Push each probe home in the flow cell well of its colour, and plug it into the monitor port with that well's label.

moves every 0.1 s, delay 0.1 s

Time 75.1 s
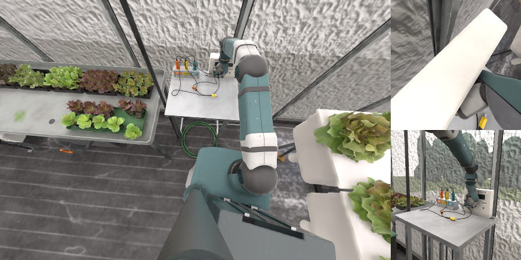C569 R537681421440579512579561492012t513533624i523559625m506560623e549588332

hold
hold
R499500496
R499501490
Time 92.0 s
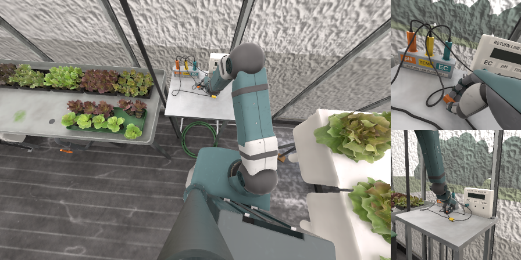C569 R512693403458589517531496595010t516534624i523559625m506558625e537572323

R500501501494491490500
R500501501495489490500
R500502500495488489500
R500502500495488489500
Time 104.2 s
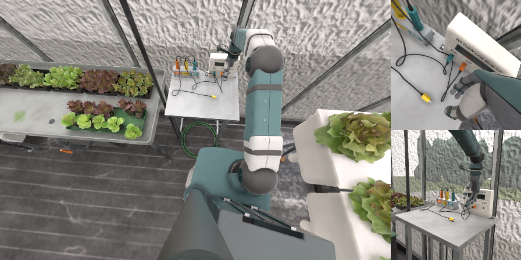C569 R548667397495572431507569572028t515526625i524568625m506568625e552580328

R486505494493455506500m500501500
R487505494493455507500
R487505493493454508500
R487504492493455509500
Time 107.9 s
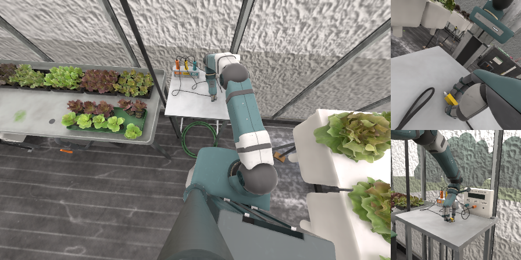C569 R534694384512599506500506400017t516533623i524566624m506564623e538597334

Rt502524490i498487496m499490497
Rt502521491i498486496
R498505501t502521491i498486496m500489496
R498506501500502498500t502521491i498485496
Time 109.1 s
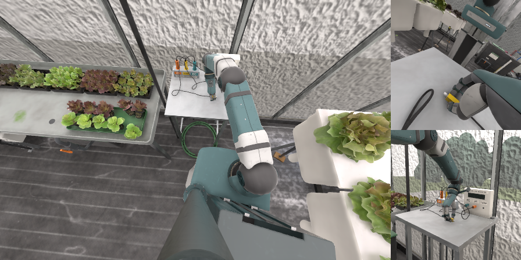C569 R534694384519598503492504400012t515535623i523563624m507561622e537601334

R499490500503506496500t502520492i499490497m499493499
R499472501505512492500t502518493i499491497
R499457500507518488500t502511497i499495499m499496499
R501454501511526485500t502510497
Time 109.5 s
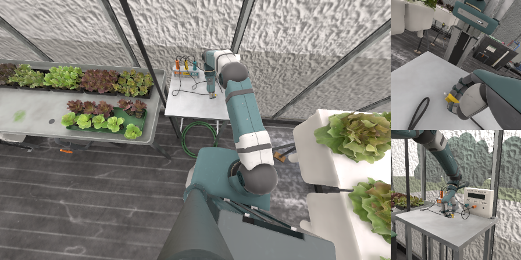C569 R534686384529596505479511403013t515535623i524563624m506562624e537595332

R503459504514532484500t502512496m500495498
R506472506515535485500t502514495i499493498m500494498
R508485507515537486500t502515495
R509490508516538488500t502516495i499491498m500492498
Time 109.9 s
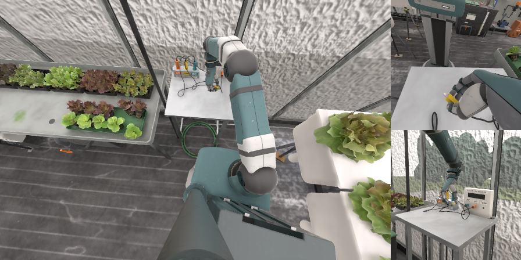C569 R536671386553585504443539428013t515535623i523563625m506562624e538581328

R509490508516538490500
R510490507515538492500m500492497
R511490508515539494500t503518494m499492497
R511490508514540495500
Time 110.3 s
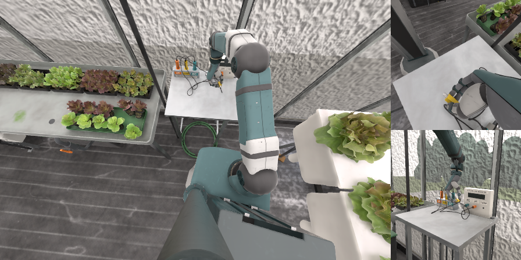C569 R541666388562577488422560481013t515534624i524562625m507561624e541573324

R511490507514540497500
R512490507514540499500
R512490507513540500500
R512492508511541501500
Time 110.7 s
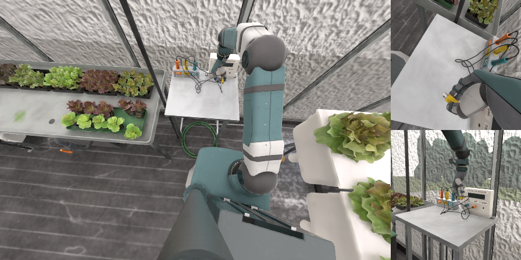C569 R545662391552580469431561541013t515534624i524562625m506561624e546565320

R512495508508541503500
R512500507505542503500
R512504506503542504500
R512506506502542504500
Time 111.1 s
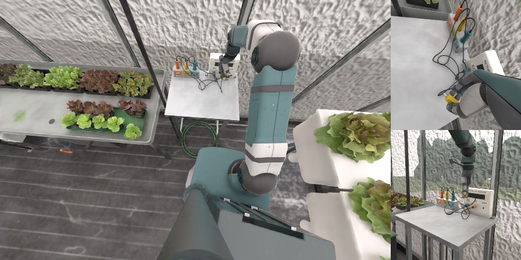C569 R550661394519585451475552582013t515534624i524562625m506561624e552562318

R512506506502542504500
R513506505501542504500
R513506504501542505500
R513506504502542505500
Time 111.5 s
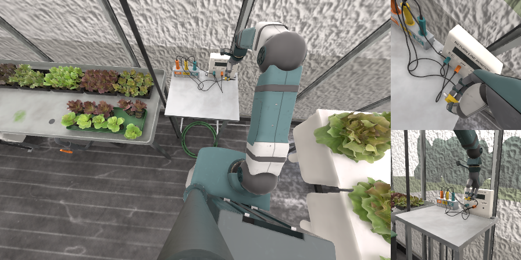C569 R553664396485586451520551584013t515534624i524562625m506561624e555563318

R512507503501542505500t503517494m500491496
R512507503501542505500
R512507502501542505500
R512506502502542505500
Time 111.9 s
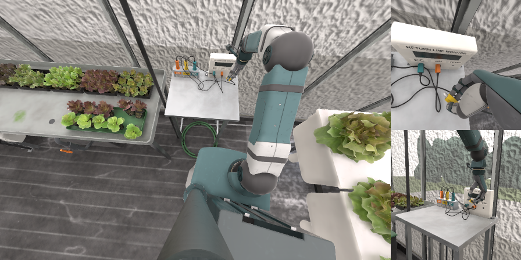C569 R558667398451584477567553552013t516534624i524562625m507561624e559562317

R511506501502540505500
R509506501501533505500
R507505501501527504500
R505504500501519503500t501512496i499495498m499494497
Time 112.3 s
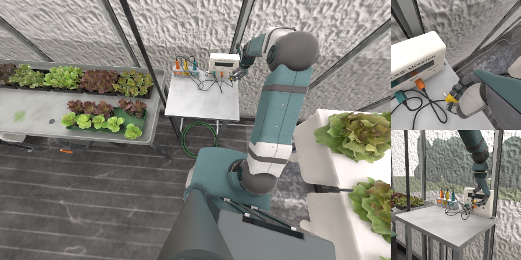C569 R561669400442581505580557517013t516534624i524562625m507561624e560561316

R503502500501512502500
R502501500500506501500m499494498
Ri499495499
hold
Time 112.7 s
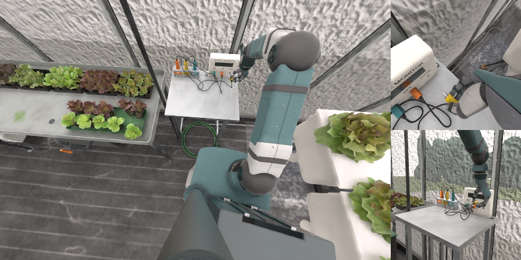C569 R562670400441580515581559505013t515534624i523563625m506561624e560561316

R500500500500500500500
R500500501
R501502508
R502504517501501500500
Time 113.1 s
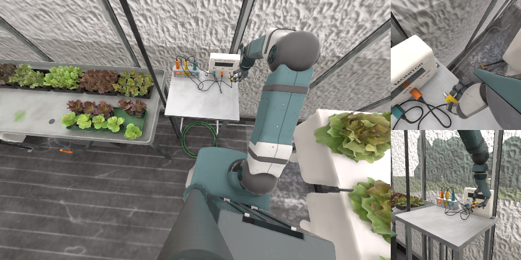C569 R562670402441580515581559504013t516534624i523563625m506561624e560562317

R503507527
R503510533501501500500
R503514528t501513496i499494498m500494497
R502517519t501515495i499493498m500493497
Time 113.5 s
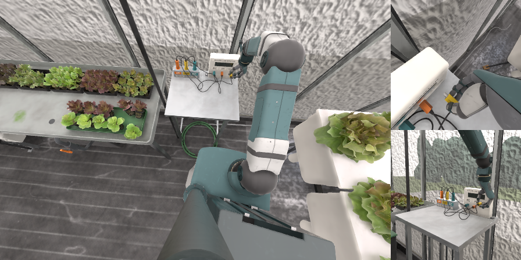C569 R563675414441579516581559504013t515534624i523563625m506561624e561573324

R501516510t502517494i499492498m500492496
R501513504t501515495i499494498m500493497
R501508501t501512496i500495499m500495498
R500504501501501500500
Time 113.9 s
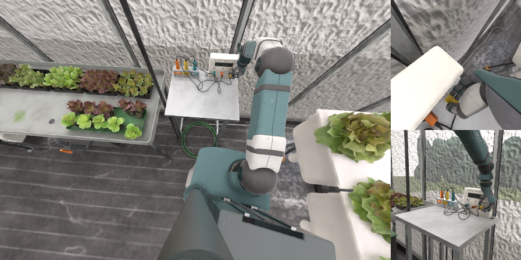C569 R564680417442579517581559504013t515534624i523562625m507560623e561578327

R500502502
R500501503
R501500503
R501499503
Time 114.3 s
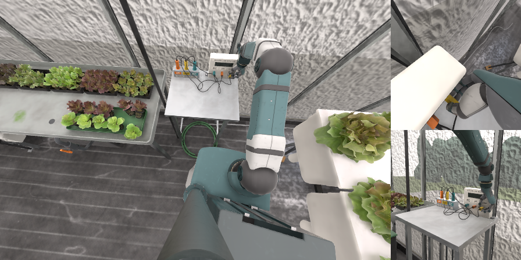C569 R564681418442579518581559504013t515534624i524562625m507561624e562579328

R500499502t502513495m499494497
Rt503515495i499494498m499493497
Rt504517494m499492496
Rt504518494i499493498m499491497
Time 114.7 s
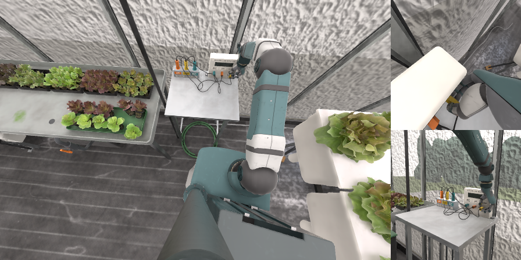C569 R564681418442579518581559504013t514534624i524562625m506561623e562580328

hold
R500500499
R500500497
R501501498t503515495i499494498m500493497
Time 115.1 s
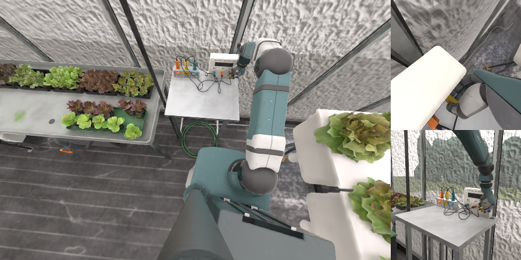C569 R564681418442579518581559504012t515534624i524562625m506560624e561579328

Rt502512496i499496498m500495497
R500501501
R500500502i499495499m500495498
R500500502t501512496
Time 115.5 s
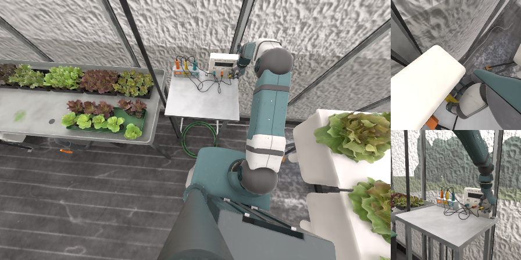C569 R564681418442579518581559504013t516534624i523563625m506560623e562579328

R500500503
hold
Rt502513496m500494498
Rt502515495i499494498m500493497
Rt502517494i499493497m499492496
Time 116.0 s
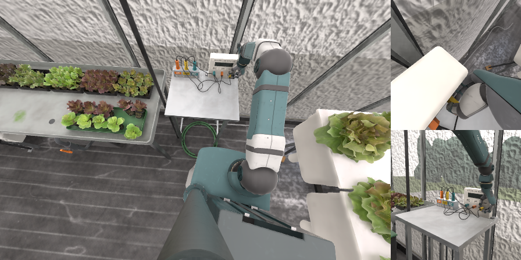C569 R564682419442579518581559504013t515534624i523562625m507560623e562580328

Rt503522492i499491497m499490496
R501499503499499500500t505534484i498485495m499485493
R501499506t505536481i498483494m499483491
R501499509497504501500t506537481m498482491
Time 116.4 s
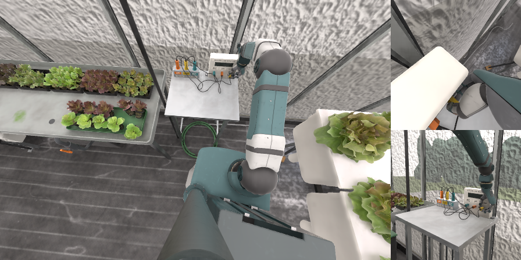C569 R564681419442579517581559504011t515535624i523562625m507560623e562581329

R500499511495509502500i498483493
R499499512497509501500m500481490
R500499511500506501500t510538480
R500499510t510537481i498482493m505485494
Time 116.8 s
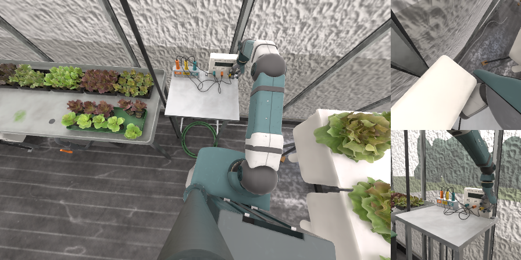C569 R564681422442579517580560493011t510534624i522560625m501559623e562586331

R500499509501501500500
hold
hold
R500499503501496499500t507529487i499487495m498487494
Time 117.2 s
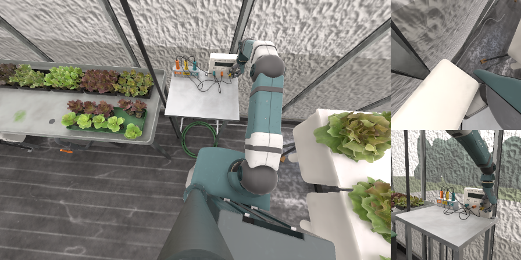C569 R564681423442579519579560490010t510535623i522560625m508560624e562587332

R500499499501492499500t502510497i500496498m499496498
R500499499t500499500i500501500m500501500
R501498498t499497500i500503500m500503500
R504493493t499496499i500505500m500505500
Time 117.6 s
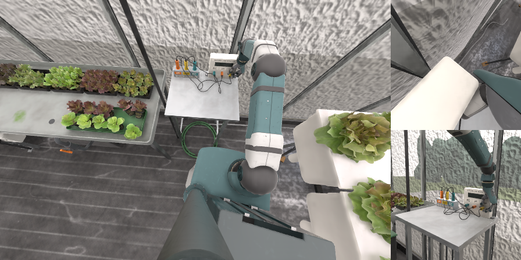C569 R564681421441579516580560496013t511533624i522561625m508561624e562586330

R508486487501500500500t501492500i501508500m500508500
R508478474504498499500t503493501i501506501m499505501
R506473463508496498500i501502501m499502501
R502473455514492496500t503499500i501499500
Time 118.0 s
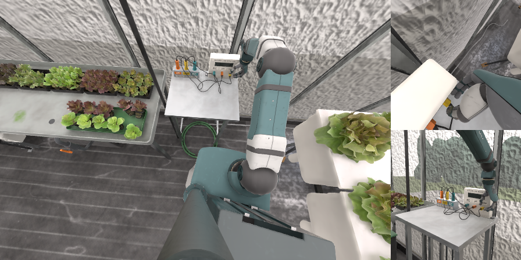C569 R567676415442579518580559499028t512526624i522569625m507569624e563575325

R499478454518489494500t502499500i501500500m500501500
R499489461519487492500m500501500
R501498470520486490500t500497500i500503500m500503500
R501504477521487488500t500498500
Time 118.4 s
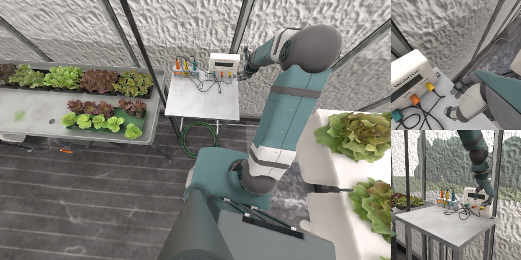C569 R567666398445578530584549526030t515524624i524569626m507569625e562552308

R501505479522488487500t500497500i500503500m500503500
R501505479521488485500
R501505480520489485500t500497500i500503500m500502500
R501505483518492486500i500502500
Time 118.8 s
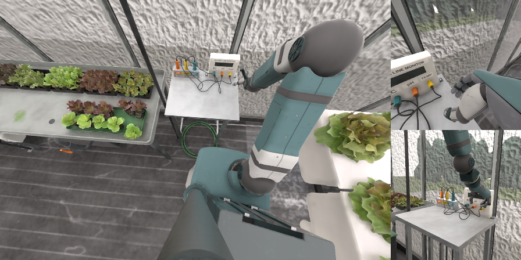C569 R569668387455576546582514556036t515521624i524572626m507573625e562549304

R500504487515494489500m500502500
R500503491511496492500
R500502494507497494500
R500502497504499497500
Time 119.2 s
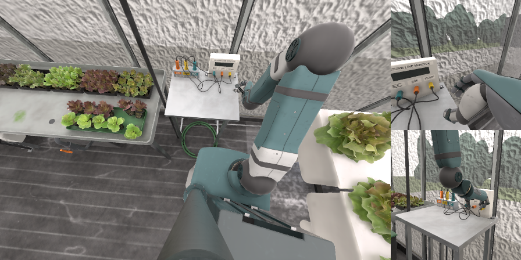C569 R569669382463573558577489563040t515520624i524574626m507575625e563552307

hold
hold
hold
hold
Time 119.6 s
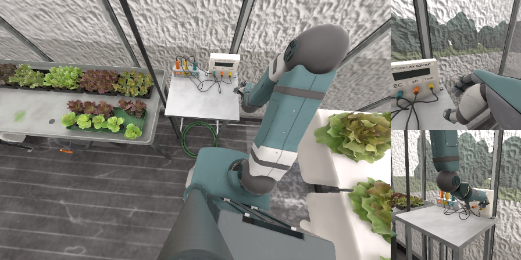C569 R569670381464572559577486563040t515520624i524574626m507575625e564553308

hold
hold
hold
hold
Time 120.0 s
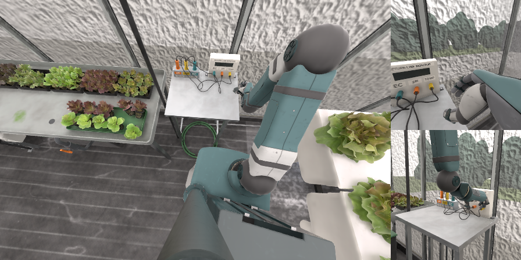C569 R569670381464572559577487563040t515520624i524574626m507575625e564553308

hold
hold
hold
hold
